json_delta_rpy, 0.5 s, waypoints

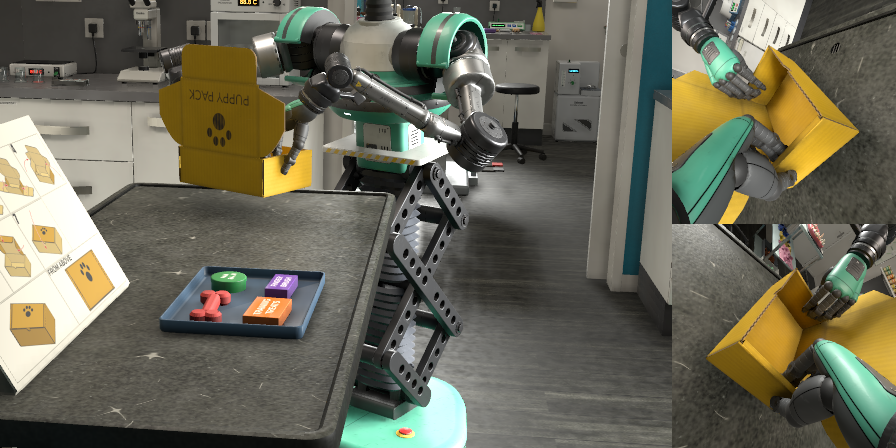R 529 -107 111, 29 0 -96, 2 100 1, 5, tips 15 32 124, 21 51 126, 4 52 125, -12 52 122, -27 51 110. L 529 105 115, 33 1 -94, 2 100 1, 5, tips 15 -35 124, 21 -54 126, 5 -55 125, -13 -55 121, -28 -53 109. Base. Camera 2000 1317 484, -78 -57 -25, -59 81 2

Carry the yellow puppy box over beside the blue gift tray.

{"right": {"position": {"x": -1.4, "y": -1.4, "z": 2.0}, "rotation": {"roll": 0.0, "pitch": 0.2, "yaw": 0.1}, "grip": 0.00, "thumb": {"thumb_x": 1.9, "thumb_y": 18.9, "thumb_z": -6.1}, "index": {"index_x": -1.2, "index_y": -10.6, "index_z": -3.9}, "middle": {"middle_x": 0.2, "middle_y": -2.7, "middle_z": -1.2}, "ring": {"ring_x": 0.4, "ring_y": -2.5, "ring_z": -1.0}, "little": {"little_x": 1.5, "little_y": -2.1, "little_z": -0.9}}, "left": {"position": {"x": -2.3, "y": 0.7, "z": 2.8}, "rotation": {"roll": -0.1, "pitch": 0.3, "yaw": 0.3}, "grip": 0.00, "thumb": {"thumb_x": 1.1, "thumb_y": -16.6, "thumb_z": -5.7}, "index": {"index_x": -0.7, "index_y": 8.1, "index_z": -3.2}, "middle": {"middle_x": 0.2, "middle_y": 4.8, "middle_z": -2.2}, "ring": {"ring_x": 1.0, "ring_y": 3.0, "ring_z": -1.0}, "little": {"little_x": 2.0, "little_y": 2.0, "little_z": -1.0}}, "base": {"forward": 0.0, "left": 0.1, "turn_left": 0.0}}
